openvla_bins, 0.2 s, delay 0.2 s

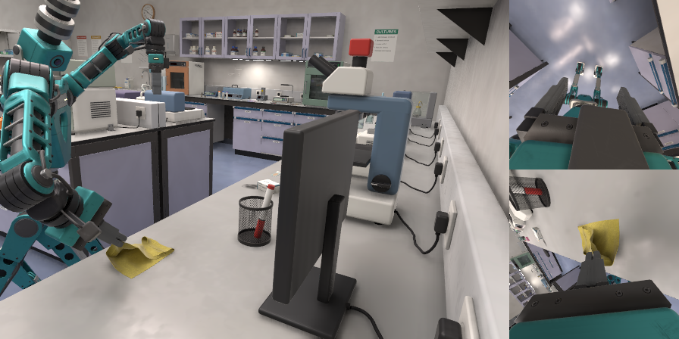R -273 137 666, 34 53 77, -41 83 -39, 1. L -357 -289 1228, -5 96 27, 31 27 -91, 94. Camera 388, 5 -96 -27

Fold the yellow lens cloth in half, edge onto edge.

131 131 125 114 110 130 0 128 128 128 128 128 128 255
